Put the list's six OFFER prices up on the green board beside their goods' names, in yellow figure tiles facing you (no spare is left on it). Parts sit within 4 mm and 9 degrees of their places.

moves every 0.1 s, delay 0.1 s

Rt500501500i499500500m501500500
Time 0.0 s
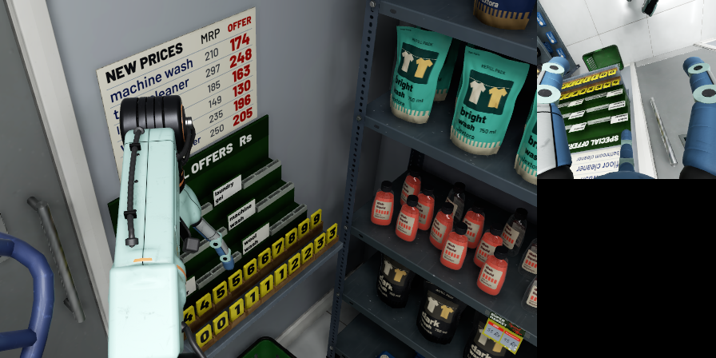C539 R467659400501600499400501500142t500418647i571541647m429541647e477619317

R500500500500508500500t500512500i490494500m510494500
R500500500500521500500
R500500500500533500500t500510499i491495499m509495499
R500500500500542500500t500507499i491495499m509495499
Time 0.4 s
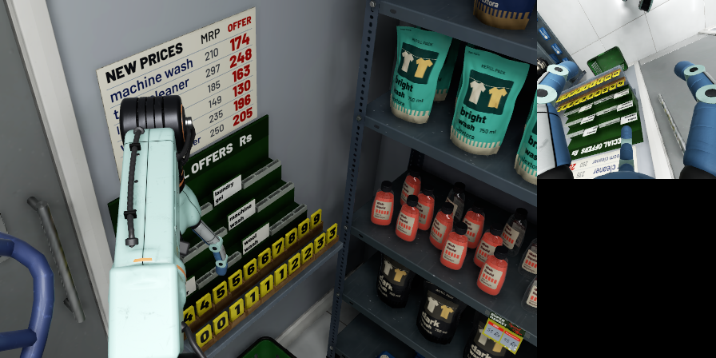C539 R467659400501600499402501521125t500429647i561535647m439535647e477619317

R500500500500547500500t500506500i490495500m510495500
R500500500500550500500t500505500i490494500m510494500
R500500500500550500500t500506500i489494500m511494500
R500500500500548500500t500507500i490494500m510494500
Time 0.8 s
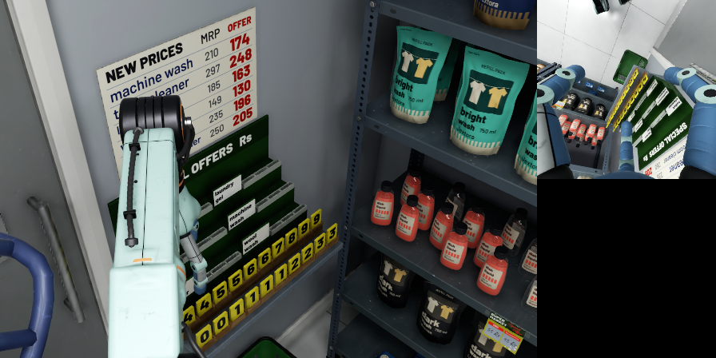C539 R467659400501600499441501580103t500437647i550529647m450529647e477619317

R500500500500543500500t500508500i490494500m510494500
R500500500500537500500t500509500i490494500m510494500
R500500500500524501500t500509500i490494500m510494500
R500500500500510501500t500509500i490494500m510494500
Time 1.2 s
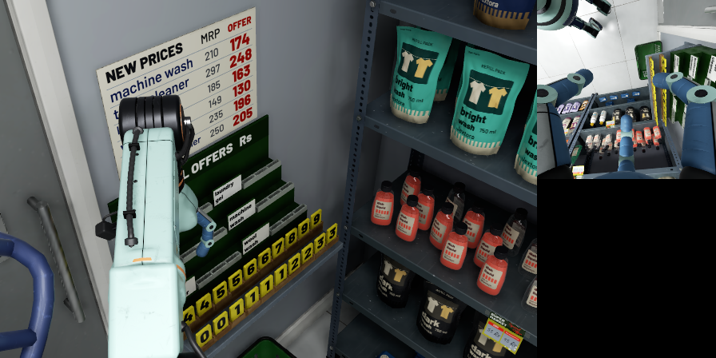C539 R467659400501600499496501600077t500448646i537522647m463522647e477619317

R500500500500502500500t500511500i490494500m510494500
Rt500512500i489494500m511494500
Rt500512500i489494500m511494500
Rt500512500i494496500m506497500
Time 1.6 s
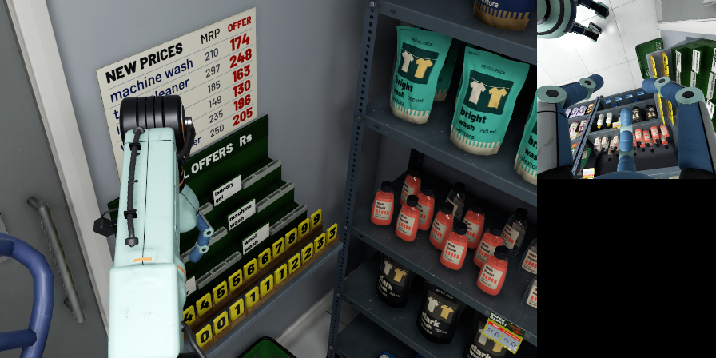C539 R467659400501600499501501600049t500461647i525515647m475515647e477619317

Rt500512500i495497500m505497500
Rt500512500
Rt500502499i495497498m505497498 B501498502
Rt500505497i489494495m511493495 B502495505
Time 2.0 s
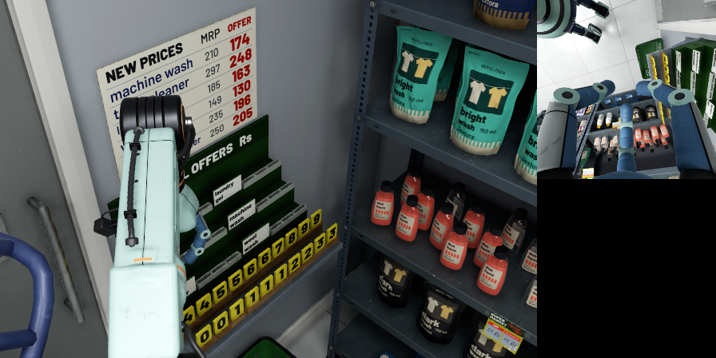C539 R467659400501600499500501600029t500476647i519511647m481511647e477619317

Rt500503499i496498498m504498498 B504492507
Rt500509498i493496497m507496497 B505489508
Rt500512497i490494495m510494495 B506487510
Rt500499502i506503503m494503503 B507485513
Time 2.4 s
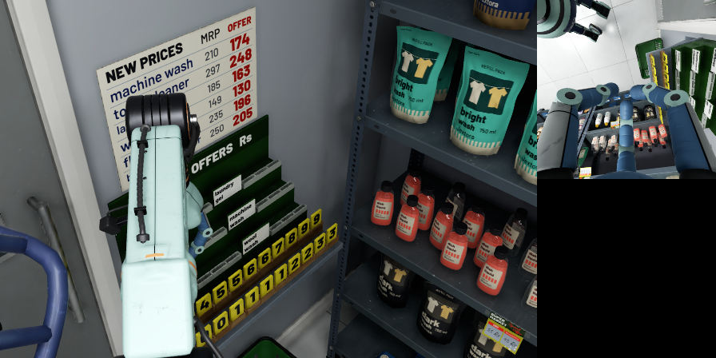C539 R469659402501600499498501600012t500482644i511506643m489506643e480619318

B508483515
Rt500493503 B509481516
B510479518
B511477520
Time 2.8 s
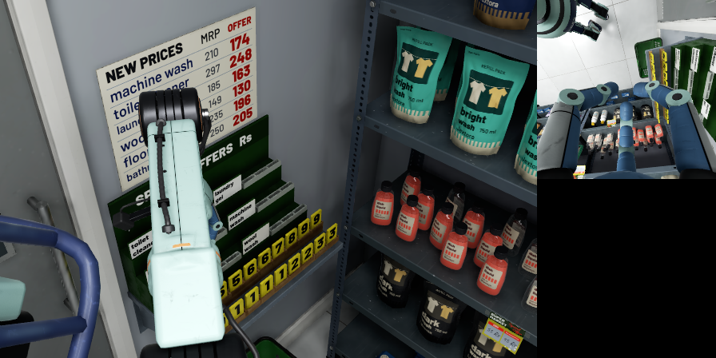C539 R472659405501600499494501600024t500479647i517510646m483510646e487619322

B512474522
B513473523
B514471525
B514469527
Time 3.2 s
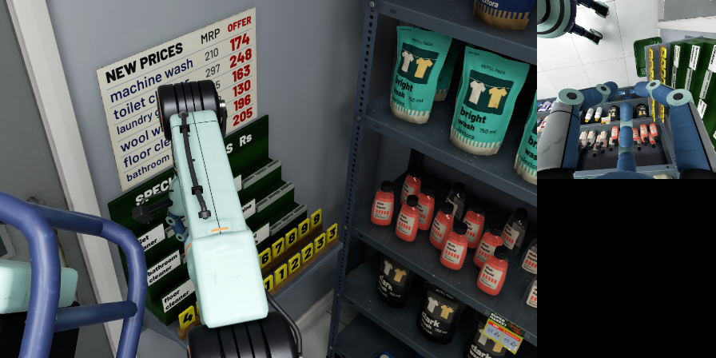C539 R478659410501600499487501599025t500479647i518510646m482510646e497619328

B515467528
B516466529
B517465530
B518464531
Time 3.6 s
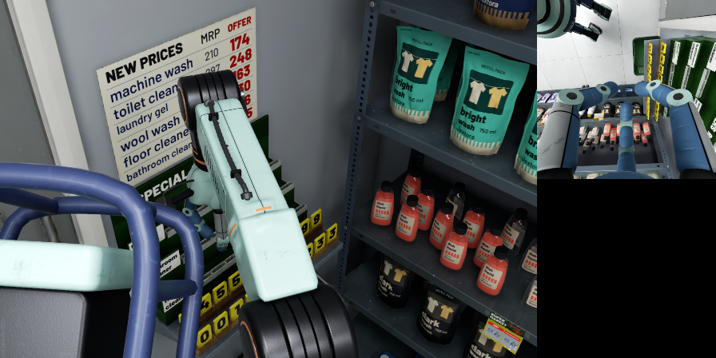C539 R484659416501600499478501598025t500479647i518510646m482510646e510619336

B518464532
B518462533
B518462533
B519461534
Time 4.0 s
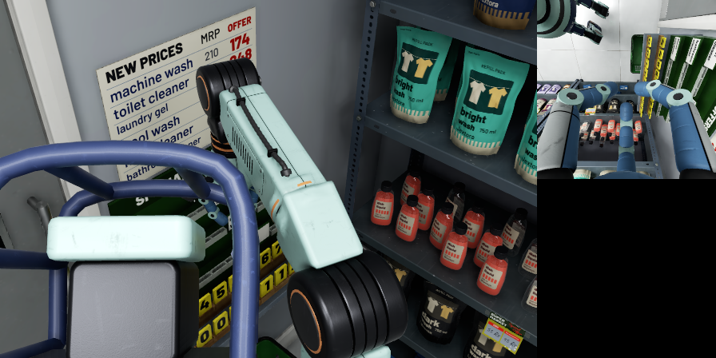C539 R490659425501600500469501595025t500479647i518510646m482510646e524619347

B520460534
B519461533
B519461534
B519461534
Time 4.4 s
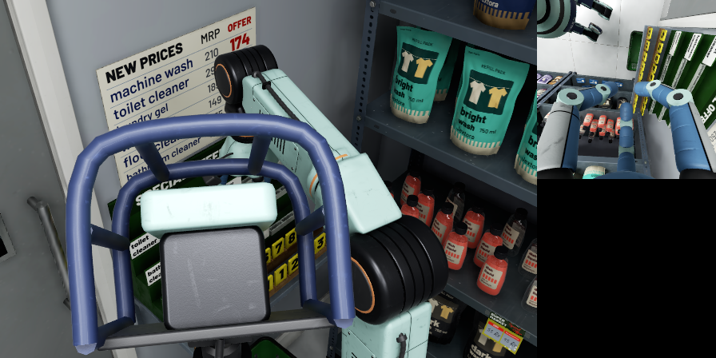C539 R495659435501600500459501591025t500479647i518510646m482510646e537619361

B519461534
B519461533
B518462532
R500500500 B518463532
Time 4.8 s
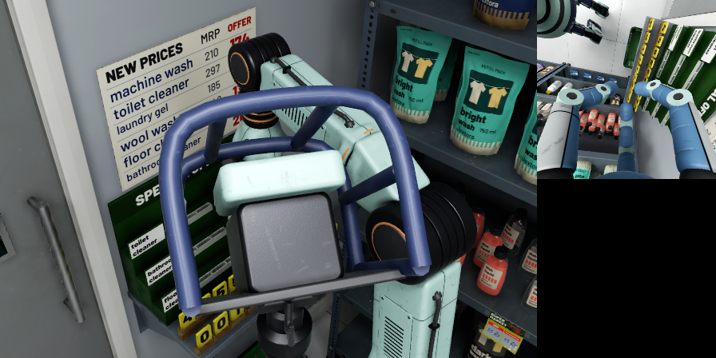C539 R500659445501600500450501587025t500479647i518510646m482510646e549619375

B518464532
B517465531
B516465530
B516466529
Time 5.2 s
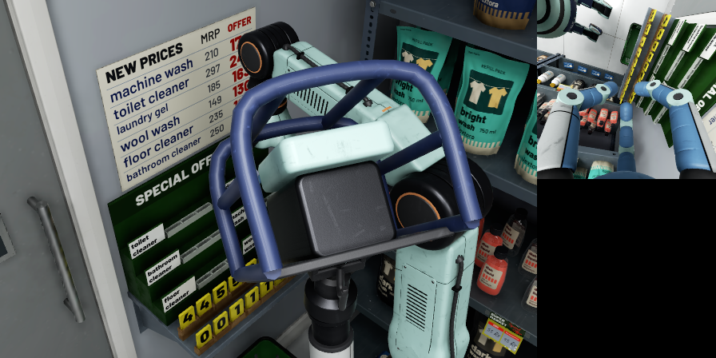C539 R503659454501600500442501581025t500479647i518510646m482510646e558619390

B515469527
B514470525
B514472524
B513473523
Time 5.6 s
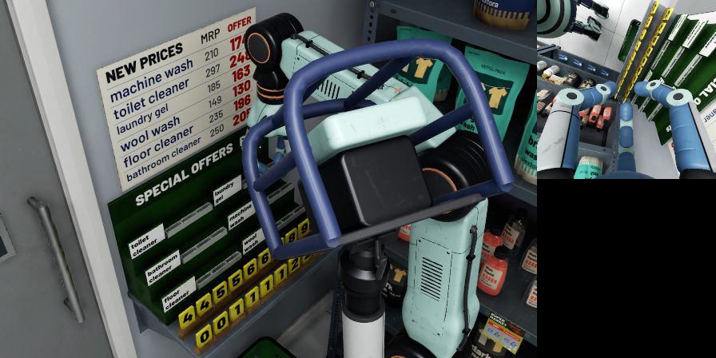C539 R505659462501600500436501576025t500479647i518510646m482510646e566619403

B512475521
B510478519
B509479518
B509481516
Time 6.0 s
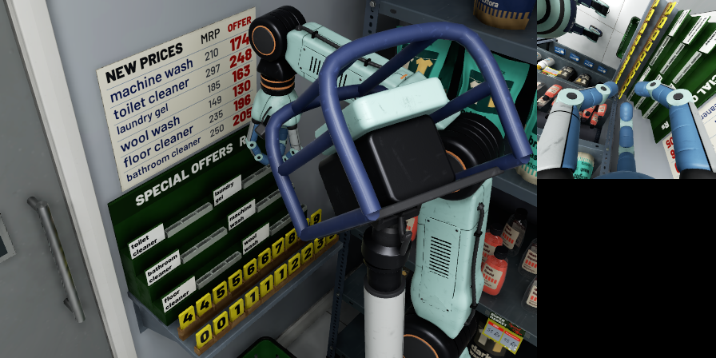C539 R506659469501600500431501572025t500479647i518510646m482510646e571619415

B508484514
B506486512
B505489510
B504491508
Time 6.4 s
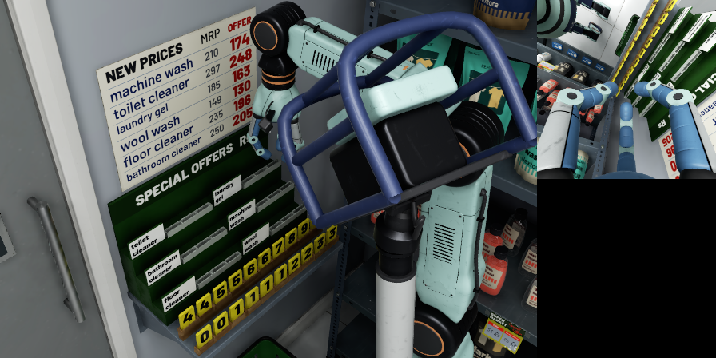C539 R507659473501600500428501569025t500479647i518510646m482510646e574619422

B503493506
B502495504
hold
hold
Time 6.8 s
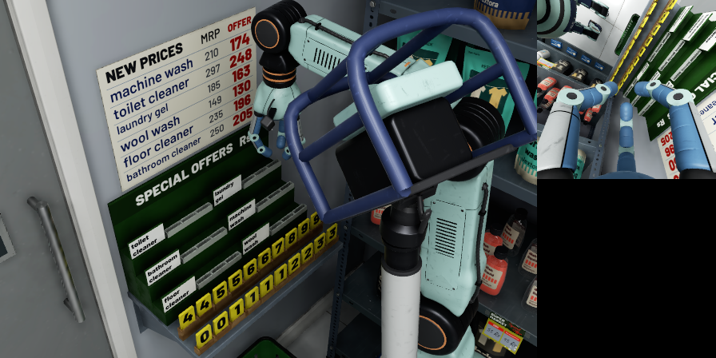C539 R507659475501600500427501568025t500479647i518510646m482510646e575619425

hold
R497506498
R493514496
R487526492
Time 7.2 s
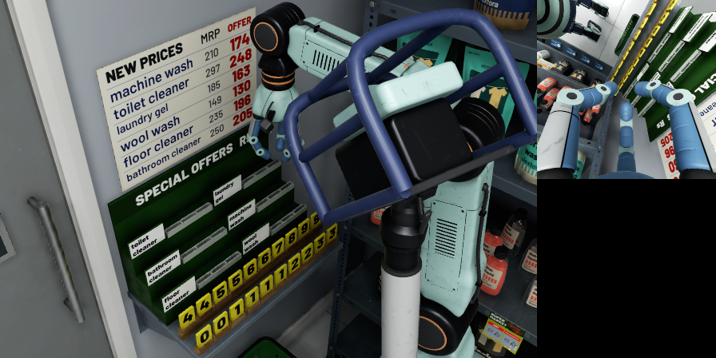C539 R506661474501600500427501568025t500479647i518510646m482510646e575619425

R482536489
R480543488
R480546488
R480548488
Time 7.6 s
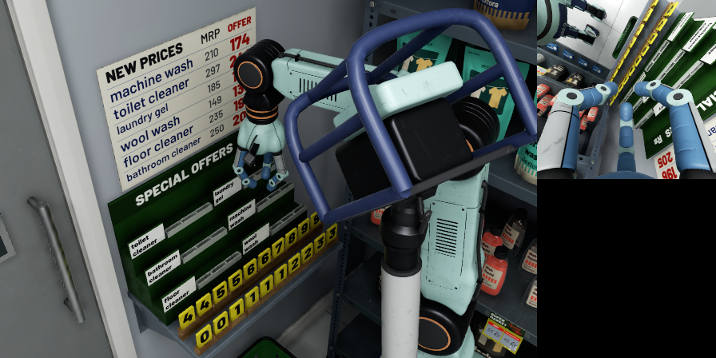C539 R499678469501600500427501568025t500479647i518510646m482510646e574619426

R481548488
R482550488499501500500
R484548490
R485550491
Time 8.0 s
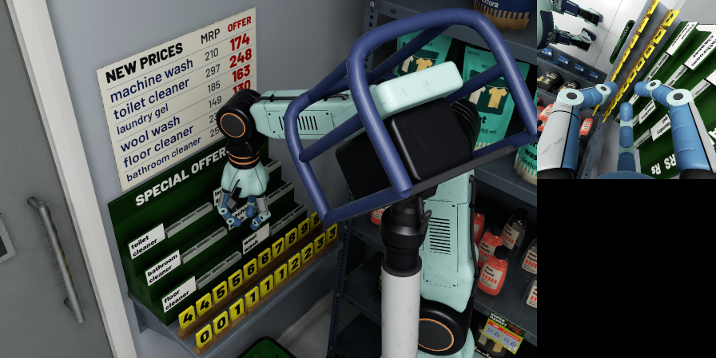C539 R491699464502600499427502569025t500479647i518510646m482510646e569620429

R487551492
R488551493
R490551494
R492552495
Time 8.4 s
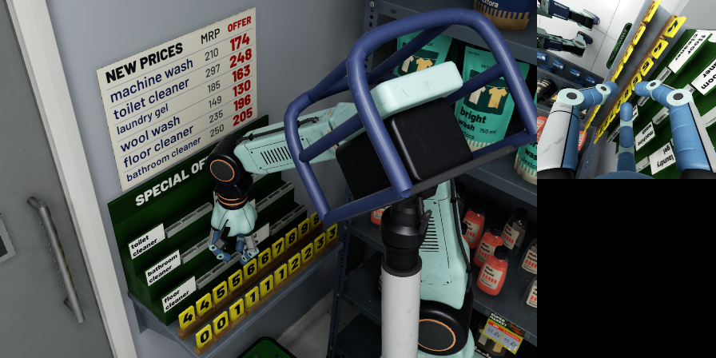C539 R485722461502600499427502569025t500479647i518510646m482510646e559622433

R494550497
R496544498
R497536499
R499524499
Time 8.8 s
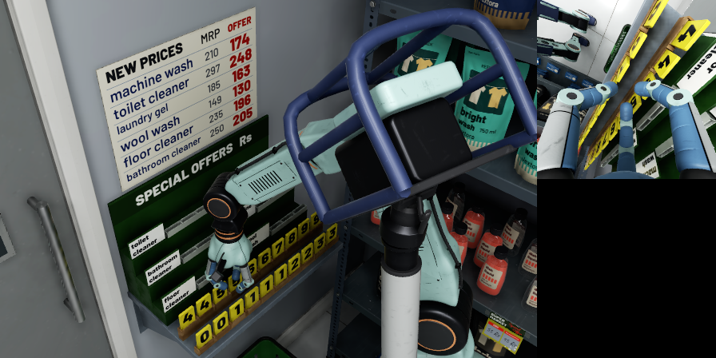C539 R483743459502600499427502568025t500479647i518510646m482510646e548626437

R500514500
R501507500
hold
hold
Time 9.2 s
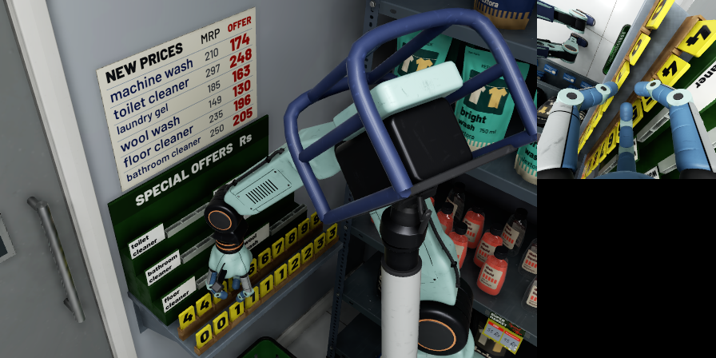C539 R483748459501600499427502568025t500479647i518510646m482510646e544628438

hold
R501507499
R503514499
R502515499
R500513500
